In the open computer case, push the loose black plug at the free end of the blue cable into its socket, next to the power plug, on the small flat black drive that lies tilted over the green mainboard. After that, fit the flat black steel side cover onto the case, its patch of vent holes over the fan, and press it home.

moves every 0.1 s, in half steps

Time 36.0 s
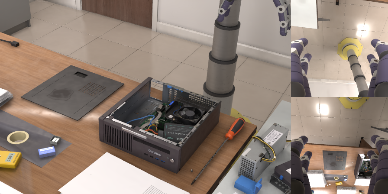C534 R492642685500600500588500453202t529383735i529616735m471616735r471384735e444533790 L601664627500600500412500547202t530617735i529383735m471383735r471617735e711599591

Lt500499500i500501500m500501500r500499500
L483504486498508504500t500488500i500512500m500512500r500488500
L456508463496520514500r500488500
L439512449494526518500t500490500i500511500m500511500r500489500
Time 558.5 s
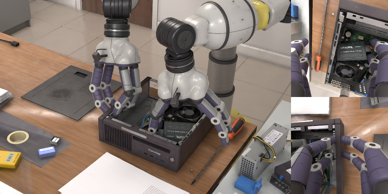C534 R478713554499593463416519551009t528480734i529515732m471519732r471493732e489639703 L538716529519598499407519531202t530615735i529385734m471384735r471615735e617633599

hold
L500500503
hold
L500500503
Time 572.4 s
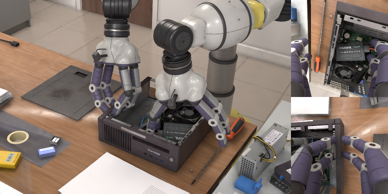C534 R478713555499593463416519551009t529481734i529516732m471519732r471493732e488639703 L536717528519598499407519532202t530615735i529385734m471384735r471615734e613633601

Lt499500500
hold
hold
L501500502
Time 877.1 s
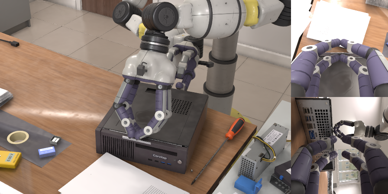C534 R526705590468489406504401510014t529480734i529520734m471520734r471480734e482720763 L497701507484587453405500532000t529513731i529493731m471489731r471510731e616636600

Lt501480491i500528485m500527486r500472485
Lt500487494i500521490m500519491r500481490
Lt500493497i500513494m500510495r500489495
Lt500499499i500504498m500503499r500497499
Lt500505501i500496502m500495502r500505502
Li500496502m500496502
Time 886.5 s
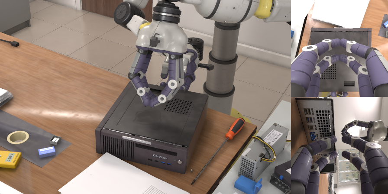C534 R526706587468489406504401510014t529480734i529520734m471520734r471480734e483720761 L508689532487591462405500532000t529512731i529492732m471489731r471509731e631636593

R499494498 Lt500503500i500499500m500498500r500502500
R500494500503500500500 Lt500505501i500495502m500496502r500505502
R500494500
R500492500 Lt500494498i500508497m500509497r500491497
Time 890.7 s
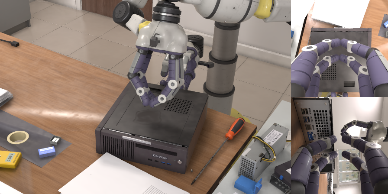C534 R526704587468491406504400509014t530480735i529520734m471520734r471480734e482719760 L508689532487591462405500532000t529515732i529492732m471488732r471511731e631636593

Li500495502
Lt500502501m500497501r500502501
Lt500488496i500516493m500517493r500483493
Lt500476489i500533482m500533483r500467483
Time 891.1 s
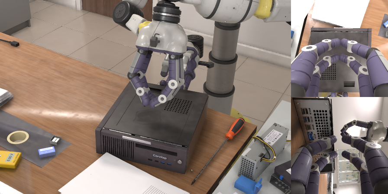C534 R526704587468491406504400509014t530480735i529520734m471520734r471480734e482719760 L508689532487591462405500532000t529513731i529493732m471489731r471509731e631636593

Lt500474487i500536478m500537479r500463479
Rt499504498 Lt500481491i500527485m500528485r500472485
Lt500488494i500519490m500520490r500481490
Lt500494497i500511495m500512495r500489495
Rt500503499 Lt500500499i500503498m500504498r500497498
Lt500505502i500494503m500495502r500505502
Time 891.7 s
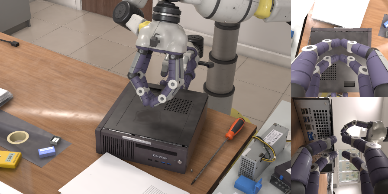C534 R526704587468491406504400509014t529480734i529520734m471520734r471480734e482719760 L508689532487591462405500532000t529514731i529492732m471488731r471510731e631636593

hold
Li500496502
Lt500488495i500516492m500516493r500484493
Lt500476489i500533482m500533483r500467483
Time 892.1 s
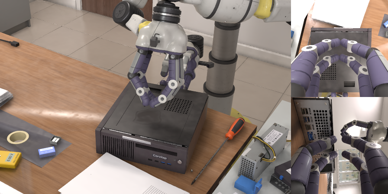C534 R526704587468491406504400509014t529480734i529520734m471520734r471480734e482719760 L508689532487591462405500532000t529513731i529493732m471489731r471509731e631636593

Lt500474487i500536478m500537479r500463479
Rt501503499 Lt500482491i500527485m500528485r500472485
Lt500488494i500520490m500520490r500481490
Lt500494497i500511495m500512495r500489495
Lt500500499i500503498m500503498r500497498
Lt500505501i500495502m500495502r500505502
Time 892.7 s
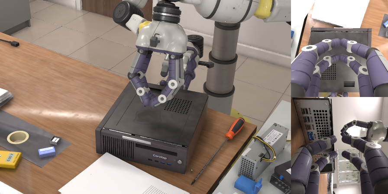C534 R526704587468491406504400509014t530480734i529520734m471520734r471480734e482719760 L508689532487591462405500532000t529514731i529492732m471488731r471510731e631636593

R500498500502500499500 Li500495502
R502496499 Lt500503501
R500492497502500499500t499504499 Lt500491497i500513495m500513495r500487495
R499490498502500499500 Lt500478491i500530485m500530485r500470485
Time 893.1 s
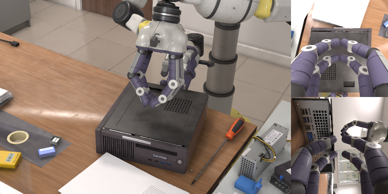C534 R526704587468492406503400507014t530480735i529520734m471520734r471480734e482718760 L508689532487591462405500532000t529515731i529491732m471488732r471511732e631636593

R499488498502500499500 Lt500473487i500537478m500538478r500462478
R499490498502500499500 Lt500480490i500529483m500530483r500470483
R500490497502500499500 Lt500487493i500521489m500522489r500479489
R500490497503500497500 Lt500493496i500513493m500513493r500487493
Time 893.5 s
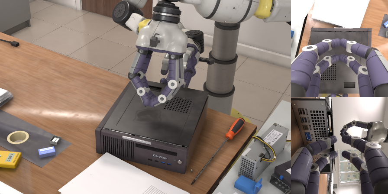C534 R526702587468495405502400505014t529481735i529520734m471520734r471480734e482718759 L508689532487591462405500532000t529512731i529493732m471490731r471509731e631636593

R500488497 Lt500499499i500505498m500505498r500495498
R502486499503500497500 Lt500504501i500496501m500497501r500503501
R502488499504500499500t501503499 Lt500505502i500495502m500496502r500505502
R500486497504500499500
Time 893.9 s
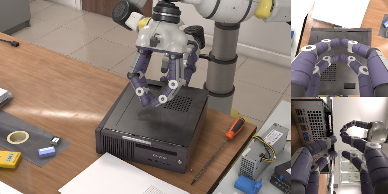C534 R526699586468498405501400501014t530480735i529520734m471520734r471480734e481717758 L508689532487591462405500532002t529517732i529489733m471486732r471513732e631636593

R500486497 Lt500491497i500512495m500512495r500488495
R500484497502500499500 Lt500478490i500529485m500529485r500470485
R500484497503502497500 Lt500473486i500537478m500537478r500462478
R500486497503502497500 Lt500480490i500529484m500530484r500470484
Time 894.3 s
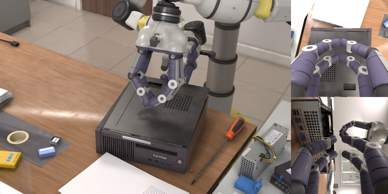C534 R526696586467501405500400499014t530480735i529520734m471520734r471480734e481716756 L508689532487591462405500532000t529512731i529493731m471490731r471508731e631636593

R500488497504500499500e494488490 L500500500t500486493i500520489m500521489r500479489
R500492497e492490491 Lt500492496i500512494m500513494r500487494
Rt499503498 Lt500498499i500504498m500505498r500495498
R500500500 Lt500504501i500496502m500497501r500504501
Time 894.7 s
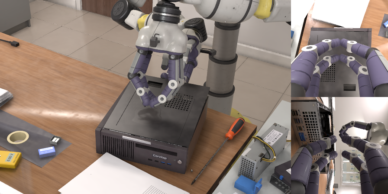C534 R526695585468503405500400497014t529480735i529520734m471520734r471480734e481714755 L508689532487591462405500532000t529514731i529492731m471488731r471510731e631636593

Lt500505502i500495503m500496502r500505502
Lt500503501
Rt500504499 Lt500490496i500513494m500514494r500486494
Lt500477490i500531483m500531484r500469484
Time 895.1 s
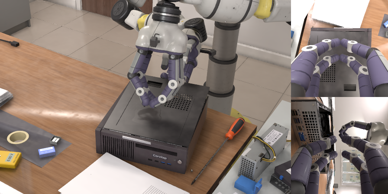C534 R526695585468503405500400497014t529480734i529520734m471520734r471480734e481714755 L508689532487591462405500532000t529515732i529491733m471488732r471511732e631636593

Lt500474487i500537478m500537479r500463479
Lt500480490i500530483m500530484r500470483
Lt500487493i500522488m500522489r500478488
Lt500493496i500514493m500514493r500486493
Lt500499498i500505497m500505497r500494497
Lt500504501i500497501m500497501r500502501
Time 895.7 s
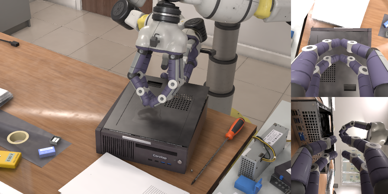C534 R526695585468503405500400497014t529480735i529520734m471520734r471480734e481714755 L508689532487591462405500532000t529514731i529492731m471489731r471510731e631636593

Rt501504499 Lt500505502i500494502m500495502r500504502
Li500495502
Lt500493498i500508497m500509497r500491496
Lt500480492i500527487m500527488r500474487
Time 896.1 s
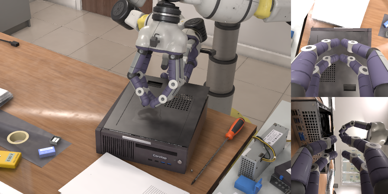C534 R526695585468503405500400497014t530481735i529520734m471520734r471480734e481714755 L508689532487591462405500532000t529514731i529492732m471488732r471510731e631636593

Lt500471486i500539477m500539478r500462478
Lt500478489i500531482m500531482r500469482
Lt500485493i500523488m500523488r500477488
Lt500491496i500515493m500515493r500485493
Rt499503498 Lt500497498i500507497m500507497r500494497
Lt500503501i500499501m500498501r500502501
Lt500505501i500495502m500495502r500505502
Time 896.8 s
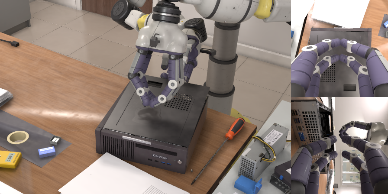C534 R526695585468503405500400497014t529480734i529520734m471520734r471480734e481714755 L508689532487591462405500532000t529514732i529492732m471488732r471510731e631636593

Rt500503499
Lt500496499i500505498m500506498r500494498
Lt500483493i500523489m500524489r500476489
Rt500504499 Lt500473487i500537478m500538479r500462479
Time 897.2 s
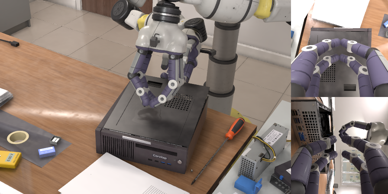C534 R526695585468503405500400497014t529480735i529520734m471520734r471480734e481714755 L508689532487591462405500532000t529513731i529492732m471489732r471509731e631636593

Lt500477488i500533481m500534481r500466481
Lt500483492i500525487m500526487r500475487
Lt500490495i500517491m500517491r500483491
Lt500496498i500508496m500509496r500491496
Lt500501500i500500499m500501500r500500499
Lt500505501i500495502m500496501r500505501
Lm500496501r500504501
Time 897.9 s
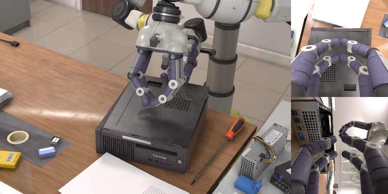C534 R526695585468503405500400497014t529480735i529520734m471520734r471480734e481714755 L508689532487591462405500532001t529516732i529490733m471487732r471512732e631636593

hold
Lt500488496i500516493m500516493r500484493
Lt500476489i500533482m500533483r500467483
Lt500474487i500536478m500537479r500463479
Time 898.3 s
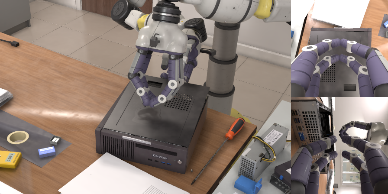C534 R526695585468503405500400497014t529480735i529520734m471520734r471480734e481714755 L508689532487591462405500532000t529512731i529493731m471490731r471509730e631636593

Lt500481491i500527485m500528485r500472485
Lt500488494i500519490m500520490r500480490
Lt500494497i500511495m500512495r500489495
Lt500500499i500503499m500503499r500497499
Lt500505502i500494502m500495502r500505502
Rt501504498
Li500496502
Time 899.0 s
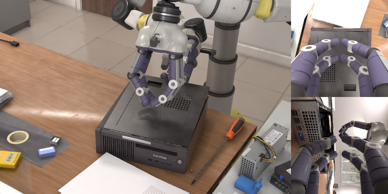C534 R526695585468503405500400497014t530480735i529520734m471520734r471480734e481714755 L508689532487591462405500532002t529517732i529489733m471486732r471513732e631636593

Lt500489495i500516493m500516493r500484493
Lt500476489i500533482m500533483r500467483
Rt500504499 Lt500474487i500537478m500537479r500463479
Rr500500501 Lt500481491i500527485m500528485r500472485
